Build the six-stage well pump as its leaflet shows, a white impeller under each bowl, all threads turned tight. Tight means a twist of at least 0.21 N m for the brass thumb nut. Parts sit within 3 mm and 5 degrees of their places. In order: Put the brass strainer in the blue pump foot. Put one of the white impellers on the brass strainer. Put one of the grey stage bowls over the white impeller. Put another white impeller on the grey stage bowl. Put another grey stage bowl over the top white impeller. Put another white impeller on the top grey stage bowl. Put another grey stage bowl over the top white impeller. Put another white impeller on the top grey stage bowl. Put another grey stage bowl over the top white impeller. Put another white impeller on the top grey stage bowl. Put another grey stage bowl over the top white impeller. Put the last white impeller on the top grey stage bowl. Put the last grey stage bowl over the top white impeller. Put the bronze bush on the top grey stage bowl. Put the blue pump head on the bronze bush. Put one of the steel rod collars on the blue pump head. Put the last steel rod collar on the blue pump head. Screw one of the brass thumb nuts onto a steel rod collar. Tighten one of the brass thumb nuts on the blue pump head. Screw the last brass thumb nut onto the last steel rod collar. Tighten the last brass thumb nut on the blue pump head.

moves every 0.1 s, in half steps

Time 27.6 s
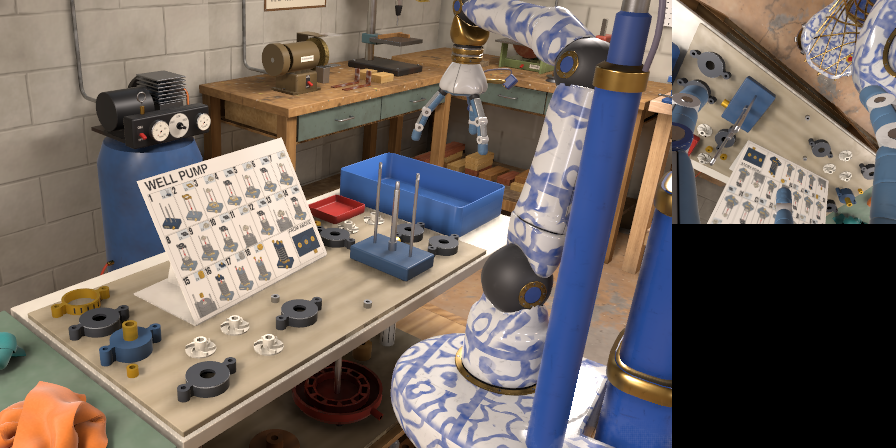C524 R567593579500600500445500416142t500418647i571541647m429541647e599545505

hold
hold
Re502494500
R500502500e504486498
Re504478498
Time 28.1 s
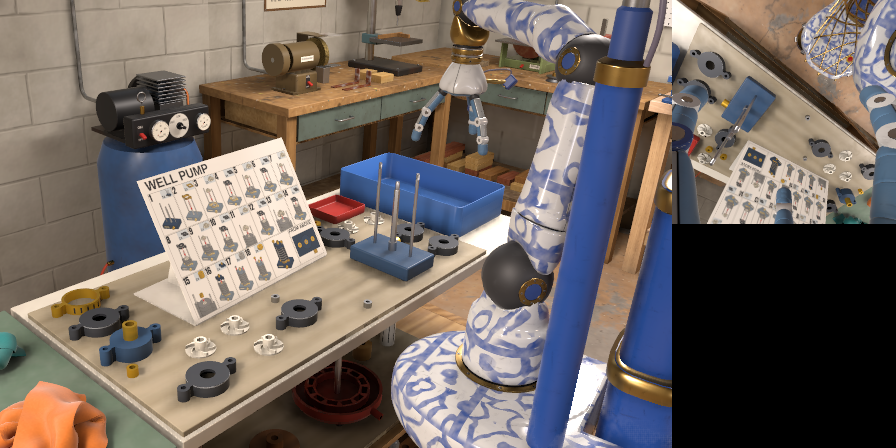C524 R567593579500600500446500416142t500418647i571541647m429541647e599544505

Re506474499
Re508468499
Re508464499
Re506460499
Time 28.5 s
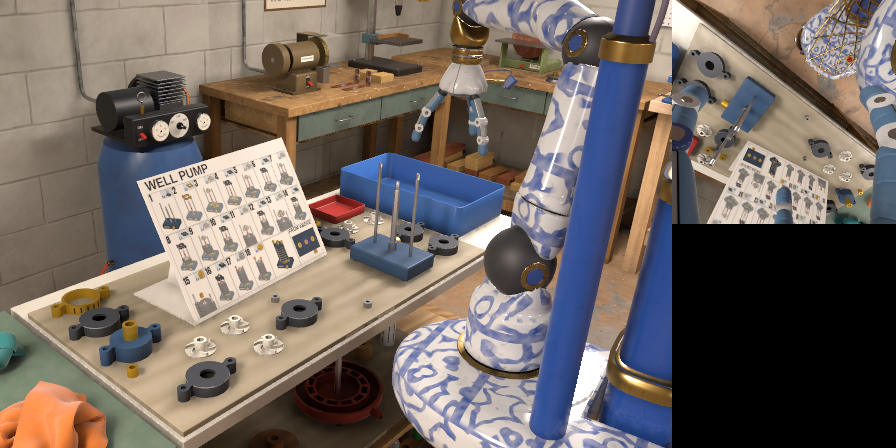C524 R567593579500600500446500416142t500418647i571541647m429541647e600537505

Re506458499
Re506458500
Re506458500
Re504460502
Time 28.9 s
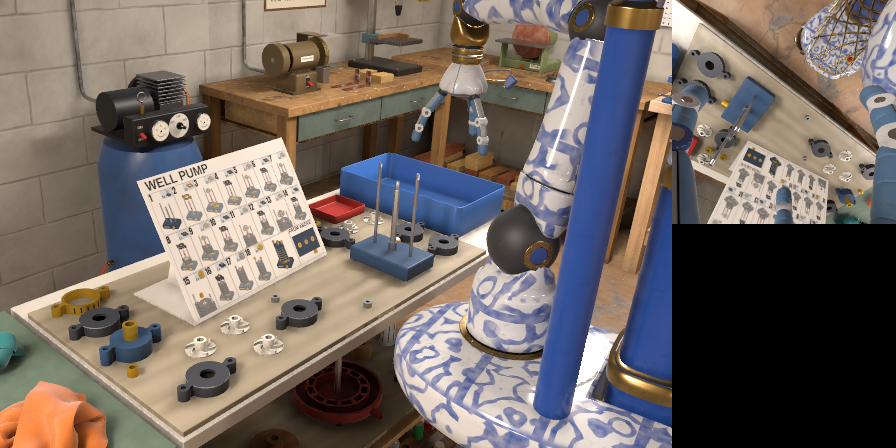C524 R567593579500600500445500416142t500418647i571541647m429541647e601528505

Re502462502
R500498500e502466502
Re502470502
R500498500e500476502
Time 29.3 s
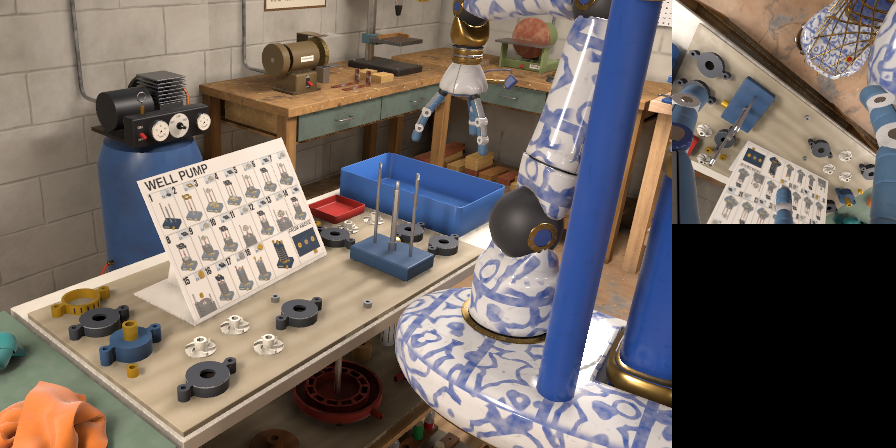C524 R567593579500600500445500416142t500418647i571541647m429541647e602521506

Re500484502
hold
hold
hold
B501502499
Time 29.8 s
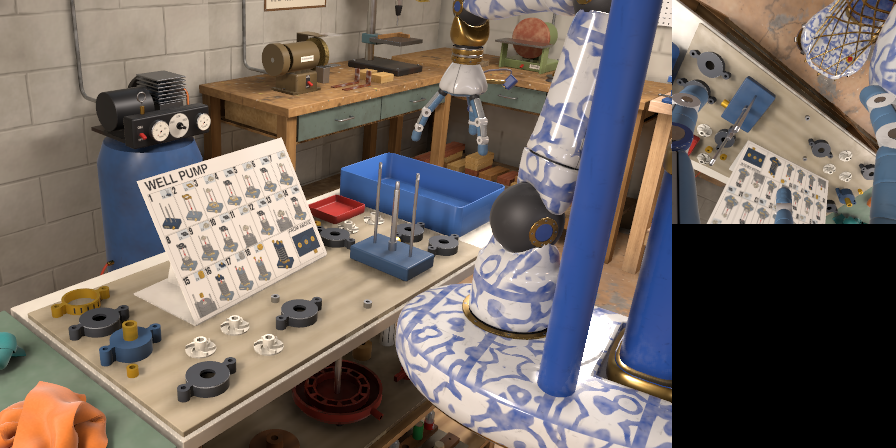C524 R567593579500600500445500416142t500418647i571541647m429541647e602519506

B505508497
B512518494
B520529490
B527538486
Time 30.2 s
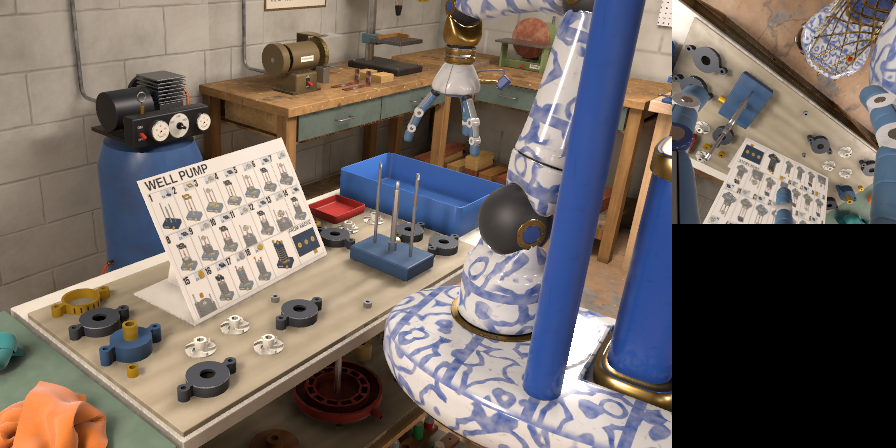C524 R561593576499600500444500417142t500418647i571541647m429541647e595519503

B532546483
B535551481
B537554480
B538554479
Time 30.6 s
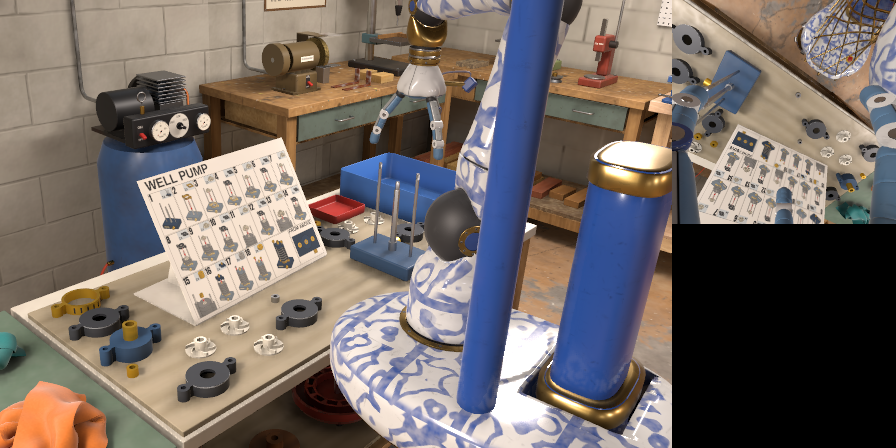C524 R543593569500600500440500420142t500418647i571541647m429541647e573519494

B537552480
B534548482
B528541485
B522532488
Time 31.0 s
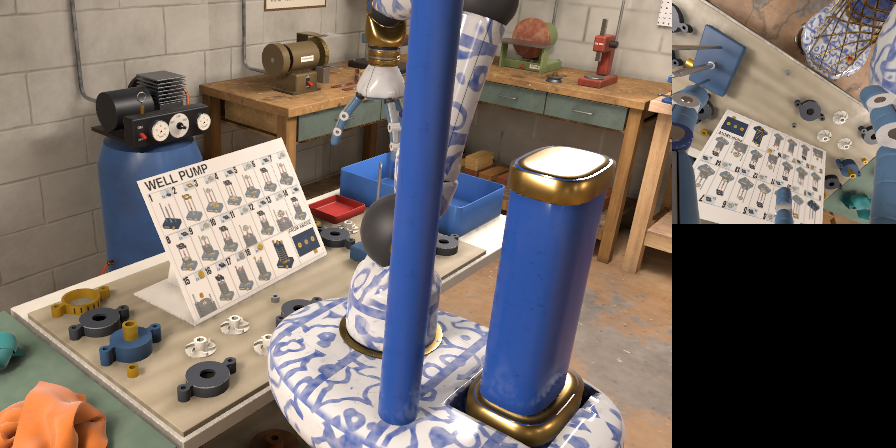C524 R524593562500600500436500423142t500418647i571541647m429541647e551519486

B515522492
B507511496
hold
hold
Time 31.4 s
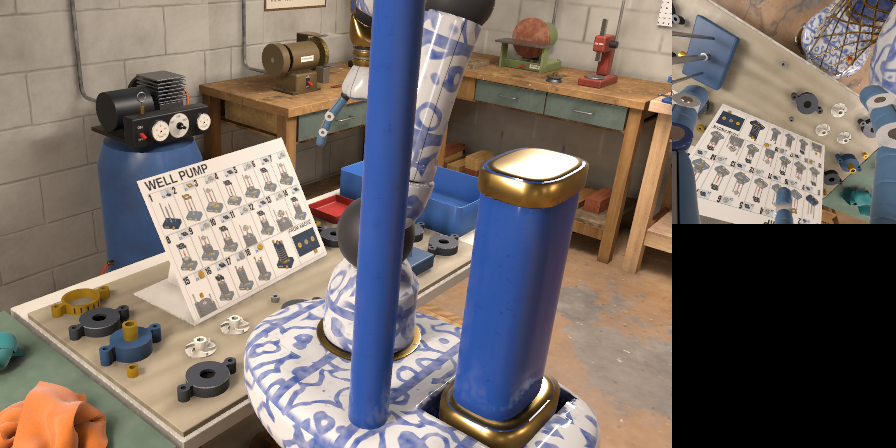C524 R519593561500600500435500424142t500418647i571541647m429541647e544519484

hold
hold
hold
hold
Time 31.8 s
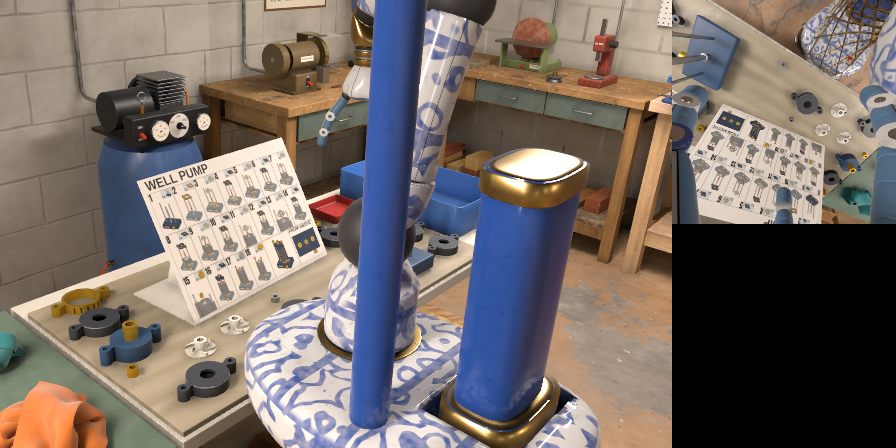C524 R519593561500600500434500424142t500418647i571541647m429541647e544519484

hold
R485478509506504497500t500502500i499499500m501499500
R473460516510508495500t500507500i494497500m506497500
R477468512508506497500t500512500i490494500m510494500
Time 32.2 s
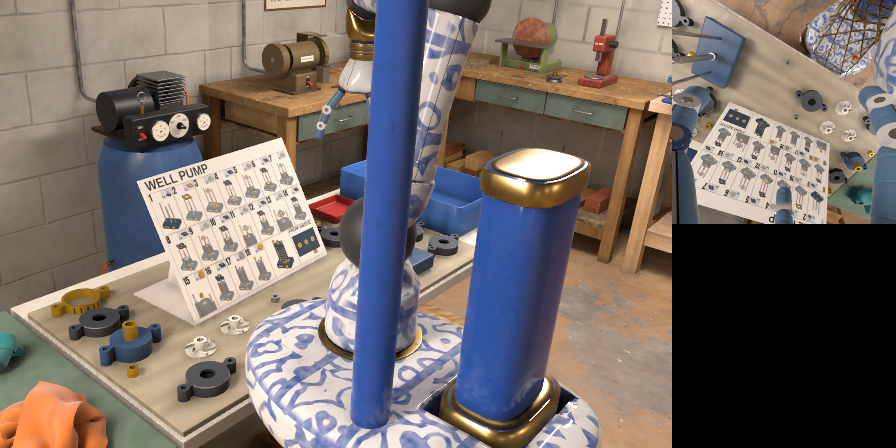C524 R517589562502600504433504426142t500421647i569540647m431540647e541518483

R492488505t500511500i490495500m510495500
Rt500509500i491495500m509495500
Rt500506500i491495500m509495500
Rt500505500i491494500m509494500
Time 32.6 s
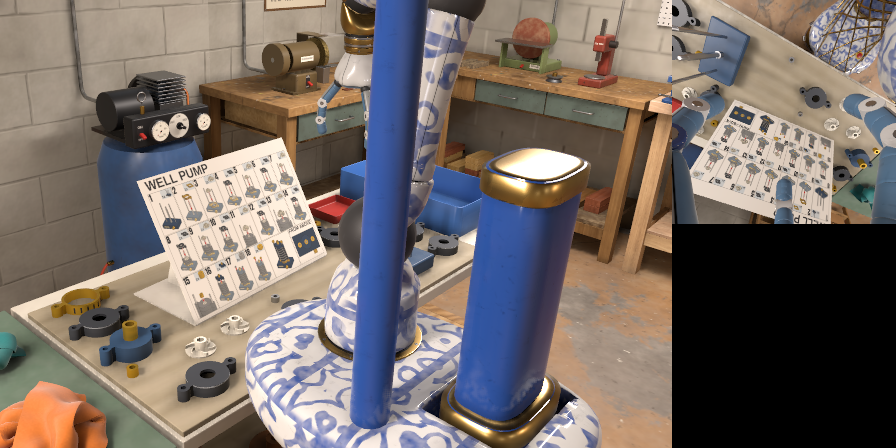C524 R516587563502600505432505427116t500434647i557533647m443533647e540518483

R498496500t500505500i491495500m509495500
R490486505504502498500t500506500i497498500m503498500
R471464512510506495500t500507500i497498500m503498500
R446440520517512491500t500508500i497498500m503498500
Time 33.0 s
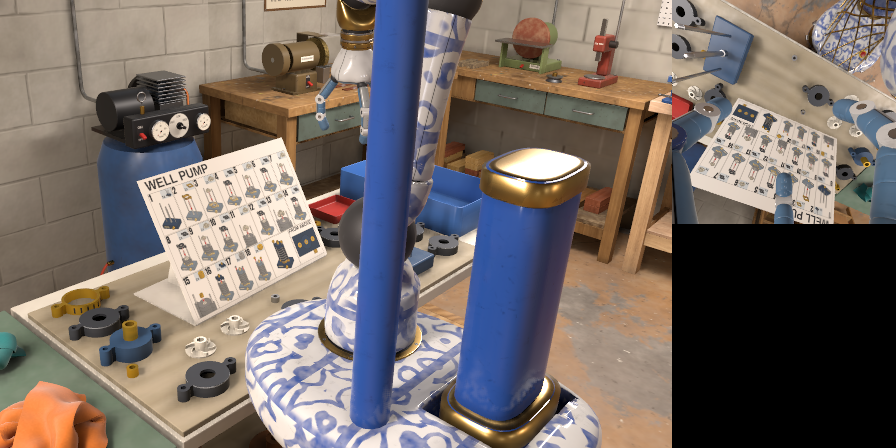C524 R513584564503600509431509429101t500440647i550529647m450529647e538518482

R416420523523514492500t500502500i491495499m509495499e421488489
R382412522527516492500t500498500i499500500m501500500
R344414517529516492500t500501500i500500499m500500499
R309432506527516494500i502501500m498501500e367508503
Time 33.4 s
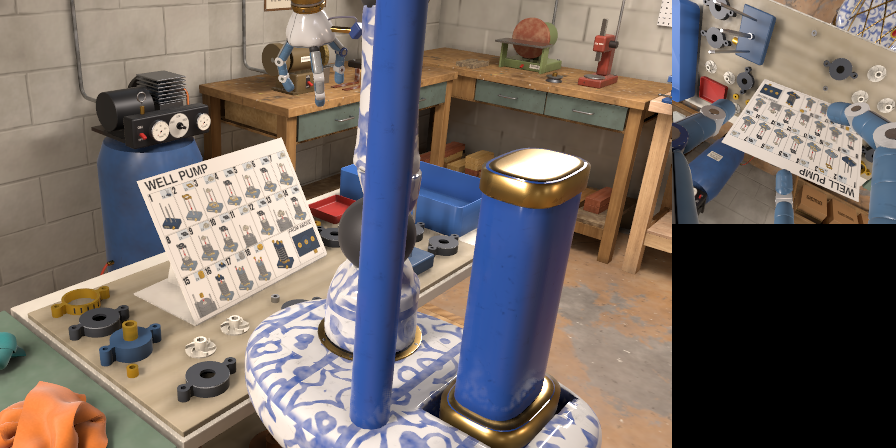C524 R495569568510597523425523438092t500442647i545526647m455526647e519516480

R280462494524514498500e360520514
R263500482518512501500e359536526
R258540468507510507500e362552537
R267578456497510512500e372564547
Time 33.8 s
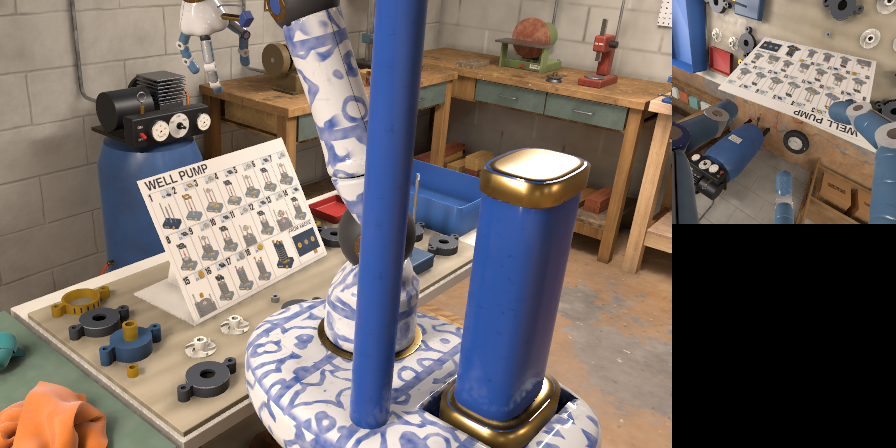C524 R450563566515592535420532450092t500445647i546527646m454527646e489523485

R288604448487512515500e385576555
R318618445480514518500e403580556
R350618447474516520500e423582558
R382606450470516518500e441576555
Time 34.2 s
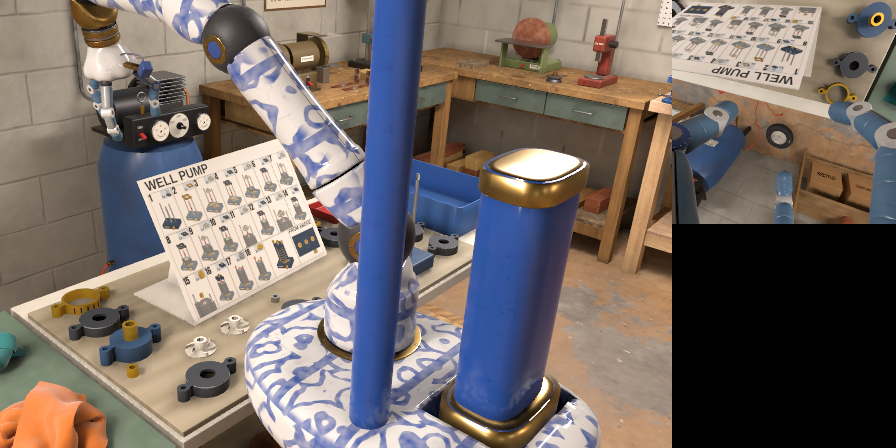C524 R408584555510596525413520456092t500445647i546527646m454527646e468540497

R409592458470518518500e454568550
R433572466473516514500e469558540
R456550476479512512500e479542530
R475528488485508509500e492524519
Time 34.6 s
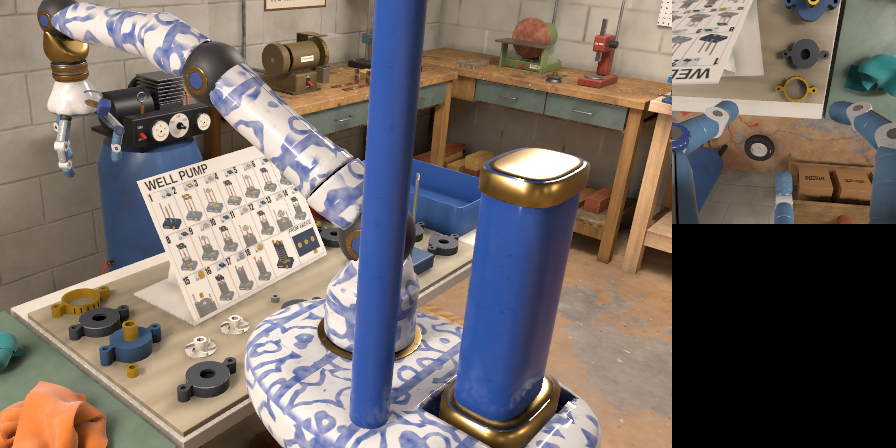C524 R390603546502600503406503465092t500445647i546527646m454527646e460553505

R490512495e499510510
Re502500504
hold
R500500500500500500500
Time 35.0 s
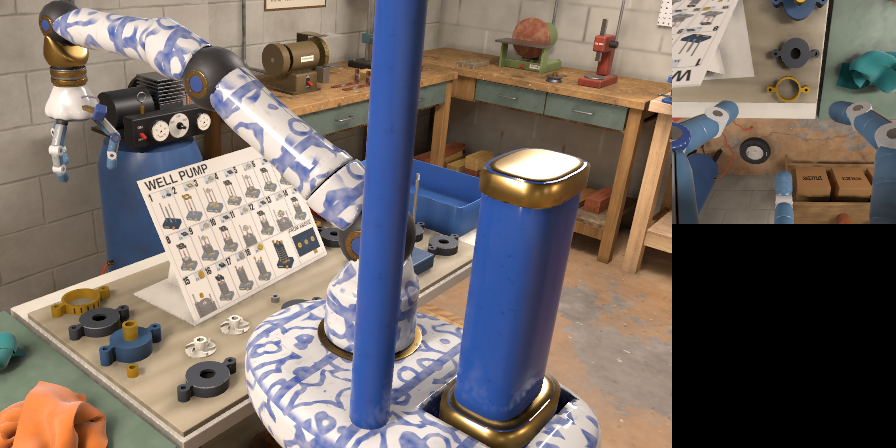C524 R389604545500600500406500467092t500445647i546527646m454527646e459554506

hold
R498514500
R496530502
R492556505
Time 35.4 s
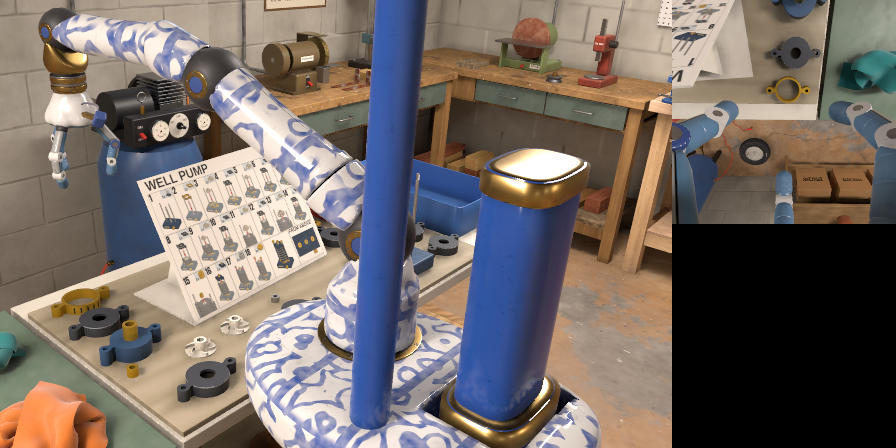C524 R388608545500600500406500467092t500445647i546527646m454527646e459554506

R487580507
R485600509
R483610509
R483618509
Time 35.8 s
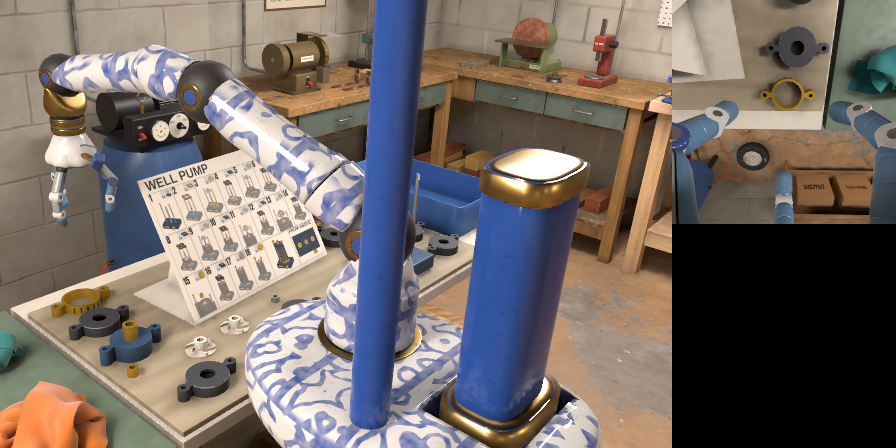C524 R385627547501600500406500467092t500445647i546527646m454527646e457560508

R481622510
R483620511
R483618511
R483610509
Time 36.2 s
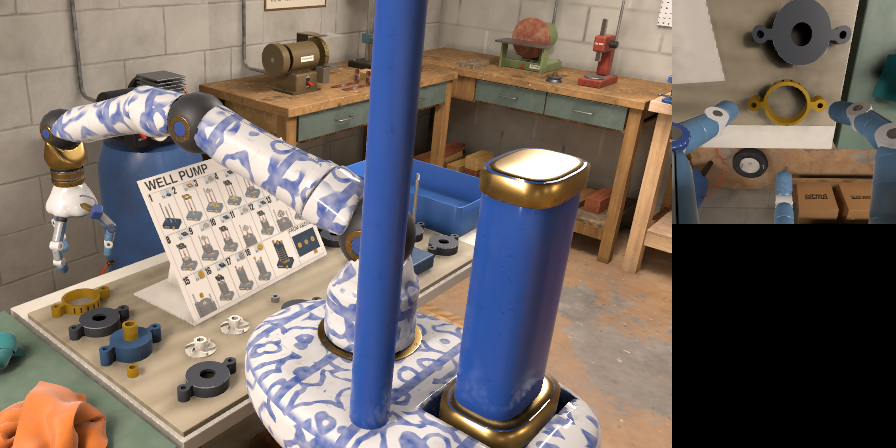C524 R382655549501600500406501467092t500445647i546527646m454527646e452573511

R485598507
R492574503
R496550502
R498524500
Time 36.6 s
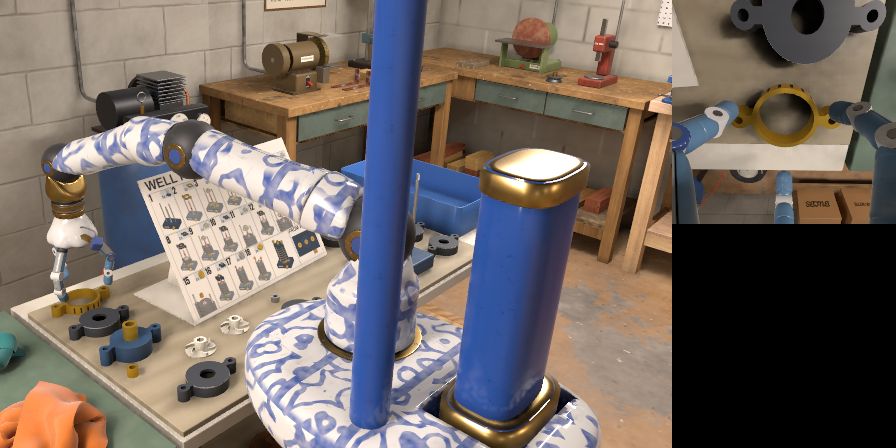C524 R380669549500600500406500467092t500445647i546527646m454527646e449584512

R500508500
R500502500
hold
hold
hold
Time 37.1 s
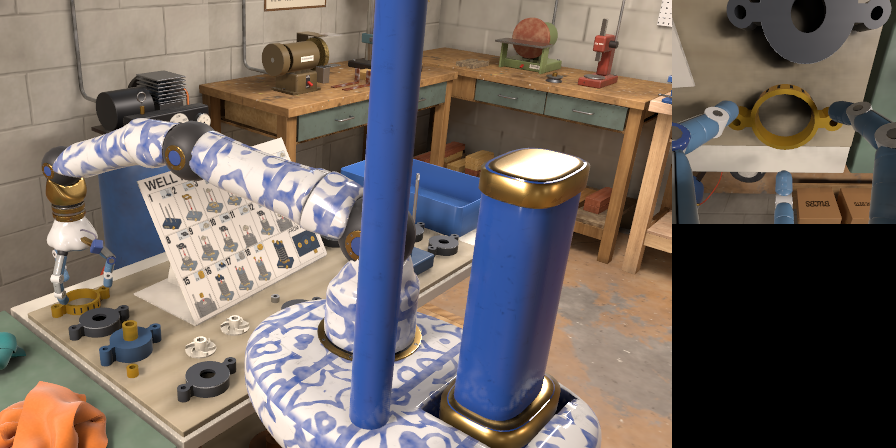C524 R380669550500600500406500467092t500445647i546527646m454527646e449585512

R504510496
R507522493500502500500
R504524494
R502520498t500502499i497499500m503499500
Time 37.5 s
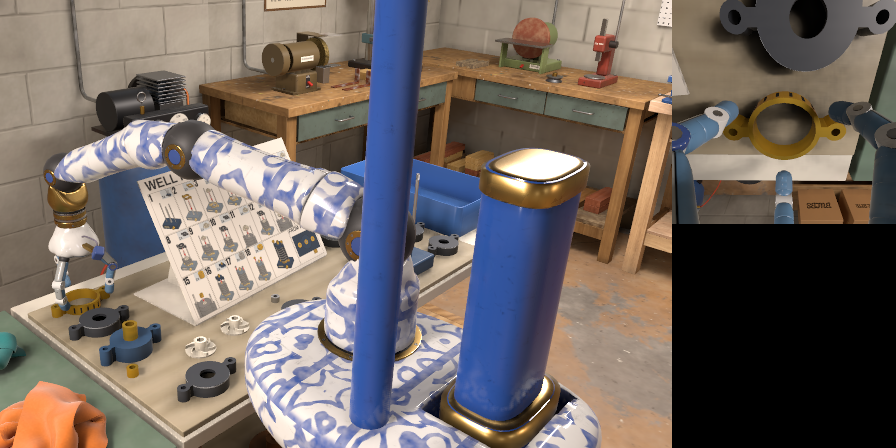C524 R381673549500600500405500468092t500445647i546527646m454527646e449585512

R500516500t500508499i493496500m507496500
R500512500t500512500i489494500m511494500
Rt500512500i490494500m510494500
Ri494497500m506497500
